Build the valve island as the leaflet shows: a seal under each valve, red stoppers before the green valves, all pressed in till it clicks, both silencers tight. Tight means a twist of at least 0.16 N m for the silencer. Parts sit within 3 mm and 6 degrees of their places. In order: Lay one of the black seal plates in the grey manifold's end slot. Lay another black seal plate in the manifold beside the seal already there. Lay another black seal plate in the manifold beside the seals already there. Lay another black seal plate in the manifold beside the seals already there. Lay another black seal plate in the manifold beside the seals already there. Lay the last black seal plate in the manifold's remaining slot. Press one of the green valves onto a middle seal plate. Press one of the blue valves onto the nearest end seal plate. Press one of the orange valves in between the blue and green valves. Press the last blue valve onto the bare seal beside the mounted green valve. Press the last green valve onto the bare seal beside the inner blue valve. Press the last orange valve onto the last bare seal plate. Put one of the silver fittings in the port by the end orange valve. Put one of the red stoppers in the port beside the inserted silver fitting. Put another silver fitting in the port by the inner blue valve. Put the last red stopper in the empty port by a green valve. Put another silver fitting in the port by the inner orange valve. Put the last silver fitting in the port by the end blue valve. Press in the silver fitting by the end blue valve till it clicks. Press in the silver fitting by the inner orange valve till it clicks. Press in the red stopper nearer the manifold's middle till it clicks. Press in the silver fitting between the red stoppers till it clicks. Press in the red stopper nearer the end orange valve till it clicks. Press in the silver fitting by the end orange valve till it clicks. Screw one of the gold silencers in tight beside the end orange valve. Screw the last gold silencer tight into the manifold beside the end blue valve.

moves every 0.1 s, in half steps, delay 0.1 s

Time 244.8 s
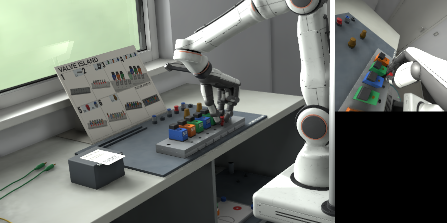C516 R535640706509599495569497573003t522553676i534575677m509579678r485561580l469559572e591534633

hold
R502498500
R502498500
R502502500506498501500
R502504500510498500500
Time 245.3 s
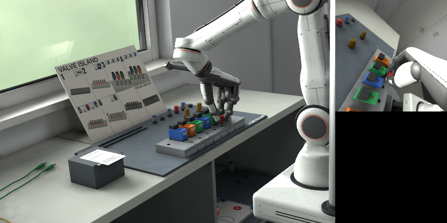C516 R535639706509600496569497573003t522553676i534575677m509579678r485561580l469559572e591533633

R502504500
R502504500t499512496
R502506500
R502506500
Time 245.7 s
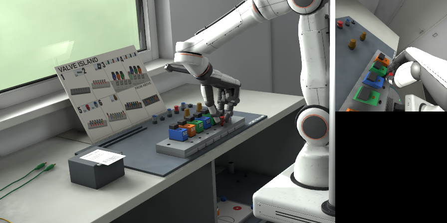C516 R535640707509600500568494573003t522553676i534575677m509579678r485561580l469559572e591533632

R502508500
R502508500
R502506500
hold
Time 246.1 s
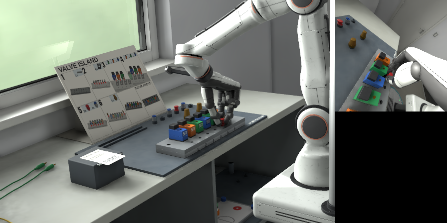C516 R535642707509600500568494573003t522553676i533575677m509579678r485561580l469559572e591533633

hold
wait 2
R500500500t499510497i499497499m499493497
Rt500503499i500499500m500498499
R502500500t500499500i500501500m500501500
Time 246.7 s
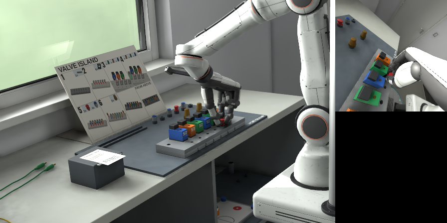C516 R535643707509600500568494573004t522553676i533575678m509579678r485561580l469559572e590533633

R502500500t500498500i500501500
Rt500498500i500502500m500501500
Rt500498500i500503500m500502500
Rt500494500i500508500m500506499r500499502l500499502
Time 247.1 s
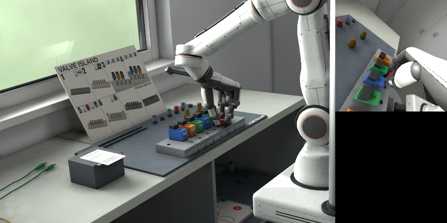C516 R535643707509600500568494573007t522551676i534577678m509582679r485561580l469559572e591533633

Rt500492500i500511500m500507499r501496505
Rt499492500m500504499r500497509l501497507
Rt499494500i500506500m500501500r500499506l501499504
R500498500i500501500r500500503l502497505
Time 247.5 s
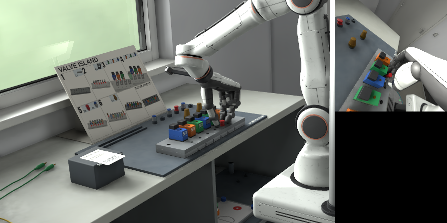C516 R535643707509600500568494573023t521544676i534588678m509588677r486557587l469556578e591533633

R500488498t500497501i500499500r500500503l501498504
R498474498t500497501i500501501m500503501r500499504
R496460501500498502500t500501500m500503500r500500503l500500502
R489452508500496502500i500502500r500500503l500501502
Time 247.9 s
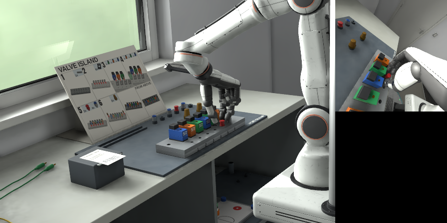C516 R534639706509600500568494573029t521540677i534590678m509589678r486557591l470554582e591533632

R473448521500488500500
R452452537498478500500l501501502
R430466553498468502500
R414480566499462504500
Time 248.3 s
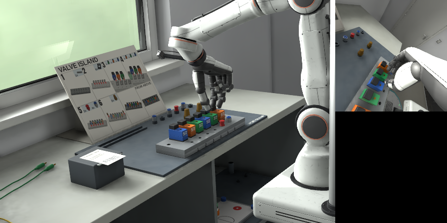C516 R526629712508600500559496581028t521541676i534591678m509591678r486557594l470556584e592533632

R404492574499458506500
R402498575499456506500
R402500575501456508500
R402498575501456508500
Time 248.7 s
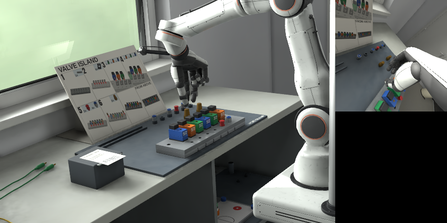C516 R505627728506600499531499595028t521542676i534591678m509591678r486557594l470556585e581535639

R409500569501458508500
R416502564503462508500
R429510556504468509500
R441516545504474509500
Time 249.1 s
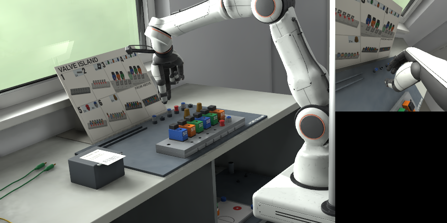C516 R485628742504600500501500600028t521542676i534591678m509591678r486557594l470556585e571540649

R461524531503480508500
R477528518503488506500
R490520510
R498506502
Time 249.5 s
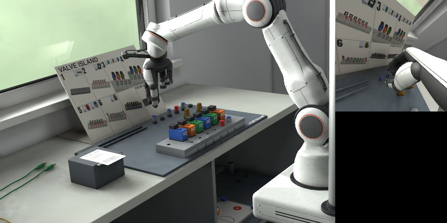C516 R477634748501600500489500599028t521542676i534591678m509591678r486557594l470556585e565544654

hold
hold
R500510498500498500500
R496522499
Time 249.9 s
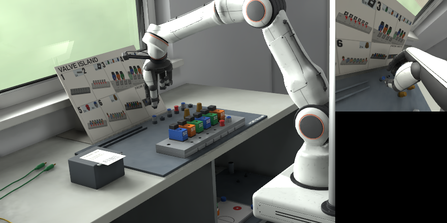C516 R477634749500600501489499599028t521542676i534591678m509591678r486557594l470556585e565544654

R496530499
R498528498
R502530498
R502532500
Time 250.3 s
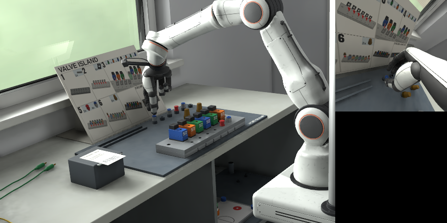C516 R476641748500600501488499599028t521542676i534591678m509591678r486557594l470556585e564545655

R502528500
R502520500
R502514500
R502510500
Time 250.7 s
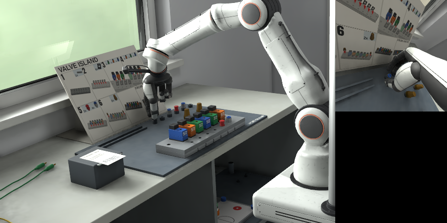C516 R476646748500600501488499599028t521542676i534591678m509591678r486557594l470556585e562546656

R502504500
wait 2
Rt500502500i500498500m500498500
Rt500504500i500495500m500495500
Rt500504500
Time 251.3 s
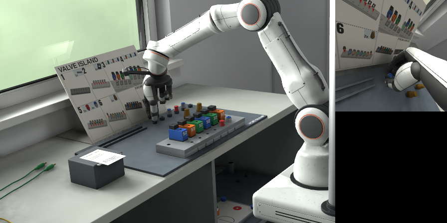C516 R476648748500600501488499599027t521542676i534590678m509590678r486557594l470556585e562546657

Rt500504500i500495500m500495500
Rt500503500i500495500m500495500
Rt500503500i500495500m500495500
Rt500504500i500495500m500495500
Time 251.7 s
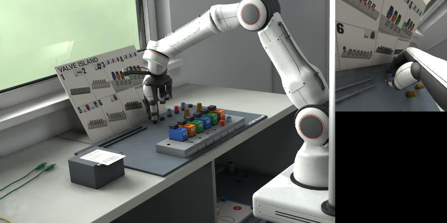C516 R476648748500600501488499599015t521547676i534584678m509583678r486557594l470556585e562546657

Rt500499500i500495500m500498500
Ri500495500m500500499
Ri500494500
Rt500505499i499499499m500498499l500500499
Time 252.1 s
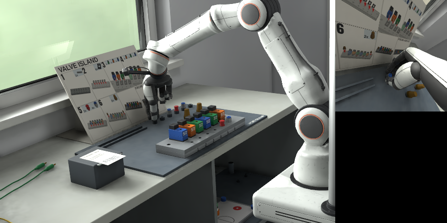C516 R476647748500600501488499599011t521547677i534578678m509581678r486557594l470556585e562546657

Rt501511498i499498499m500495499r500501496l500500497
Rt501510498i499499499r500500496l501500496
Ri499497498r500500496l501501496
Rt501509498i499496498m499494498r500500496l501501496
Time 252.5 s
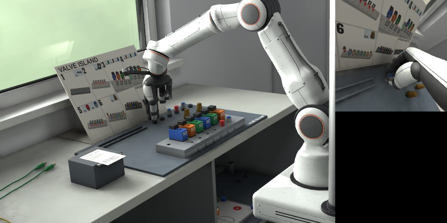C516 R476648748500600501488499599008t522549676i534577678m509580678r486557591l470556582e562546657

Rr500500496l501501497
Rr500501496l500501497
R502496498r500501496l500501497
R502484498
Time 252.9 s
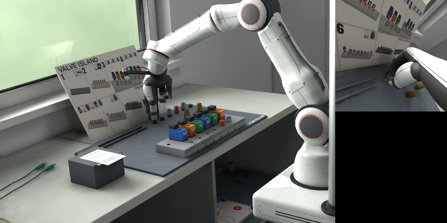C516 R476647748500600501488499599008t522549677i534577678m508580678r486557586l470557577e562546657

R502466500t500509497r499501496l500501497
R502446500
R506432497
R521424482500508500500t499508498r500502498l500501498
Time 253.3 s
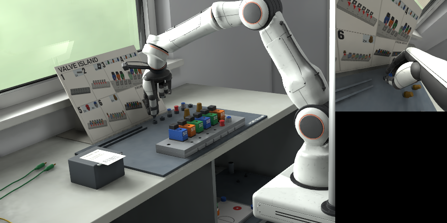C516 R476641748500600501488499599008t522550676i534577678m508580678r486559581l469559574e563545655

R538426465500518498500t499509498m500494497
R559446443498528498500r500502499
R574468428498536498500t500511497
R587486417500540498500t500512496i499495498m500493496
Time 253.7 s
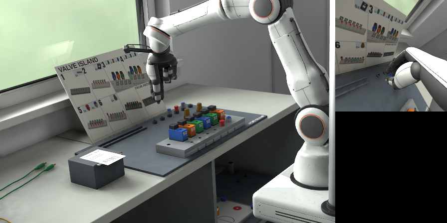C516 R483626741500600501500499600008t522549677i533577678m509580678r486560579l469560572e571540648

R588496415500540498500t500513496
R587500417497542496500
R587502419495542497500
R587502417495542495500
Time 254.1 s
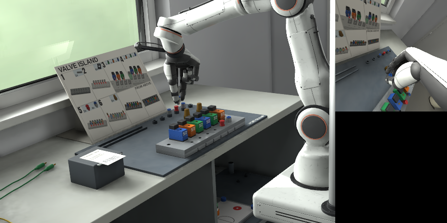C516 R502624724499600502530498595007t522550676i534576677m509580677r486561579l469560572e583535638

R585504420497540494500
R580512425497536496500
R571524434495532497500
R556540449495526495500
